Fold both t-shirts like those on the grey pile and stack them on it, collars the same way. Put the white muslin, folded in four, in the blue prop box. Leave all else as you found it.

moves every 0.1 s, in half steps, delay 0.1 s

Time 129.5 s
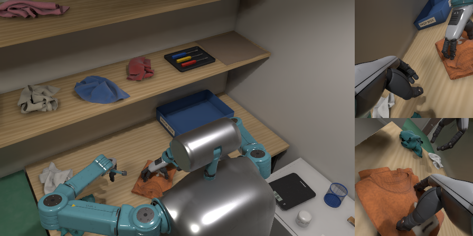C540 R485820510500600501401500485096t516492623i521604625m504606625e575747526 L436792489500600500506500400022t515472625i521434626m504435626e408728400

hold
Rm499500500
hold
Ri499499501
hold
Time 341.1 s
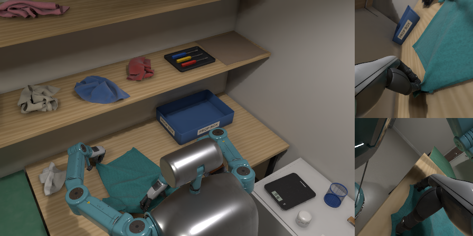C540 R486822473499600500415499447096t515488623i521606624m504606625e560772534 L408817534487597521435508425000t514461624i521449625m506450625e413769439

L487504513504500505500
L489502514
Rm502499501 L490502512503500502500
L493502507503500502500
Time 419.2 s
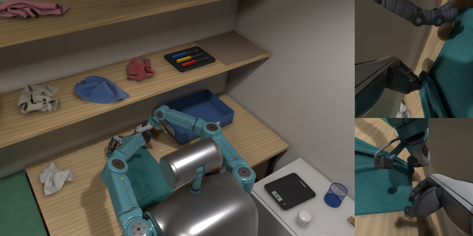C540 R464810565501600499400501501027t515526624i521567625m504568625e550762532 L425814548448584484553517417000t514460625i522452625m504452625e445757467

L508514505497500508500e520522506
L505510503
hold
L502502501
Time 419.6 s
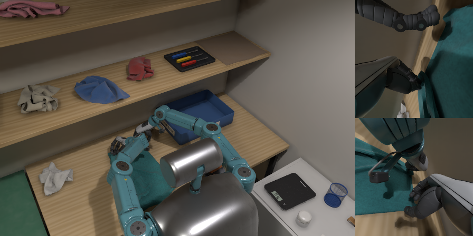C540 R464810565501600499400501501027t515526624i521567625m504568625e550762532 L427817549445581483552518417000t514460625i522452625m504452625e449762468

hold
L500500500
R502500501502506501500 L495492497502500497500
R502500501502514501500 L492484495504500490500
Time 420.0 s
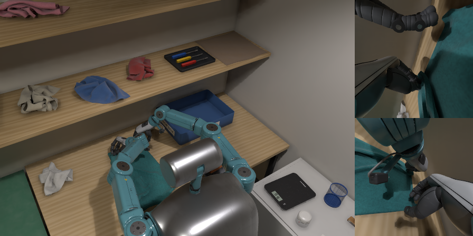C540 R464810565501600499400501501027t515526624i521567625m504568625e550762532 L427817549445581483552518416000t514460625i522452625m504452625e449762468

R501500503500520500500 L489480491503500488500e463488484
R499500502500522500500 L489478491504500486500e460492482
R499500502500522500500 L486480491505500484500
R501502503500524500500 L485482490505500484500
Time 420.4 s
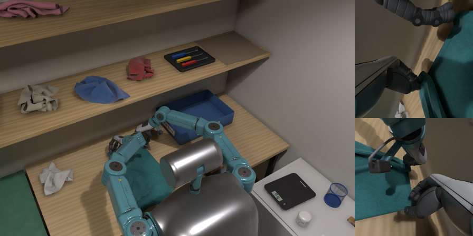C540 R464810566500600500401500514027t515526624i521567625m504568625e553761533 L425813548451586485553516417000t514460625i522452625m504452625e442760465

R499502502502526501500e511482502 L486486489504500486500t506463481
R499502502502526501500 L484492488506498487500
R499502502500528500500 L484494488506496487500
R498506503500528500500 L482496487504496486500
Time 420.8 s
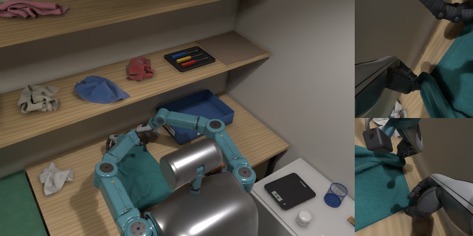C540 R464810566500600501405500532027t515526624i521567625m504568625e555758534 L422810546461591489555514418000t514460625i522452625m504451625e435757461

R496508502500528500500 L482496487504496486500
R497508501500528500500 L484496488507496485500
R497506501500530500500 L484498488507496485500
R497508501500530500500 L482500487504498486500
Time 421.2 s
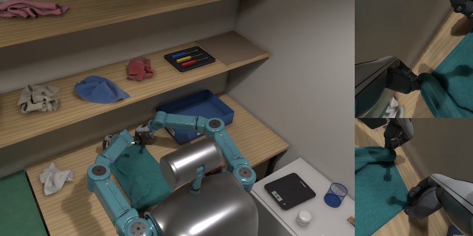C540 R464812567500600500414500551027t515526624i521567625m504568625e554756534 L419810543471595492559511420000t514460625i522452625m504451626e429757457

R496508502500528500500 L482504487505498484500
R497510501500528500500 L485508486506496483500
R497510501500526500500e484492495 L487512487506496483500
R497510501500524500500 L486516489506496483500m502514492
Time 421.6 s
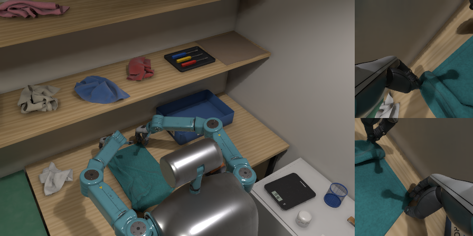C540 R463813567500600500427500568027t515526624i521567625m504568625e551755533 L416810540482598495562507422000t514456624i521456624m504450626e423758452

R497510501500524500500 L485520490505496484500t506469483
R497510501500522500500 L488522490505496484500
R498510499500518500500 L490520489504498486500
R500508500500516500500 L489518491503498488500
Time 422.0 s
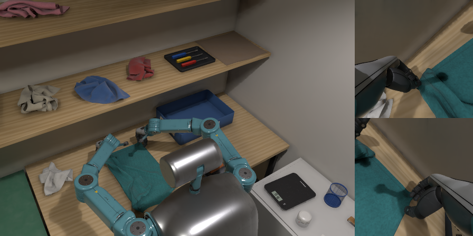C540 R463815567500600500440500580027t515526624i521567625m504568625e548755531 L414814538494600499565503424000t512453623i521455624m502450627e419761448

R500506500500510500500
L497504498
hold
L500500500
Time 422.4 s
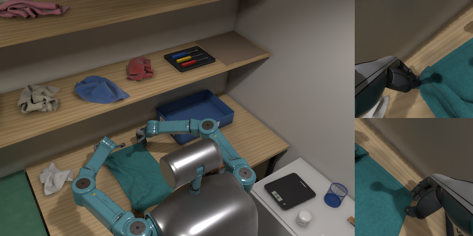C540 R463817567500600500447500584027t515526624i521567625m504568625e547755531 L413817537500600500565500424000t512453623i521455624m502450627e417763446

hold
R499508502
R500516500
R500520500
R500522500
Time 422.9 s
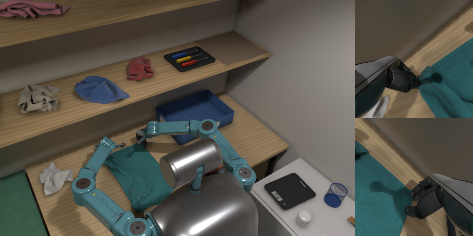C540 R462819567500600500446500584027t515526624i521567625m504568625e546756531 L413817537500600500565500424000t512453623i521455624m502450627e417763446

R500522500
R500520500
R500514500
hold
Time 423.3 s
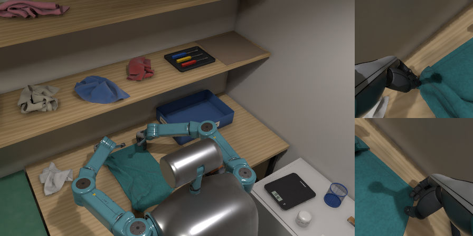C540 R462822567500600500446499584027t515525624i521567625m504567625e546758531 L413817537500600500565500424000t512453623i521455624m502450627e417763446

R500510500t501504500i500498500m500499500
Rt501508498i500495499m500498499
R500508500t501509498i500495499m500497499
Rt501506499
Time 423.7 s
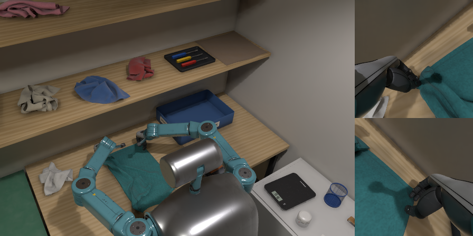C540 R462822567500600500446500584020t515530623i521564625m504566624e546758531 L413817537500600500565500424000t512453623i521455624m502450627e417763446

R503506499t500501500i500499500
Rt500498501i500501501m500500501
Rt500497501
hold
hold
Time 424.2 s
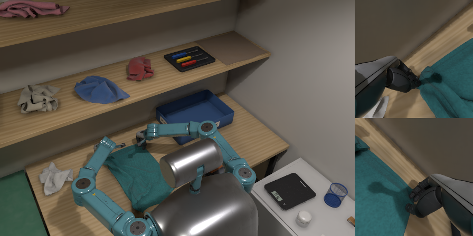C540 R462822567500600501446499584017t516532623i521563625m504564625e546758531 L413817537500600500565500424000t512453623i521455624m502450627e417763446

Rt500498501
L497502498
Rt500498501 L493502496
L490502494e495494492
L490502494
Rm500499500 L490500494
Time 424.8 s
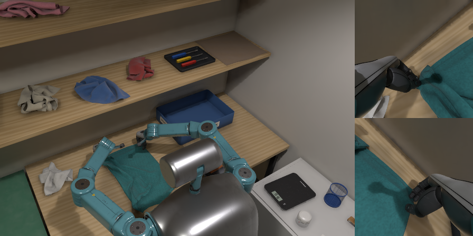C540 R462822567500600500446499584017t516532624i521563625m504564625e546758531 L412817536500600500565500424000t512453623i521455624m502450627e417762445

L492502495
L492502495
L493502493
L491502492
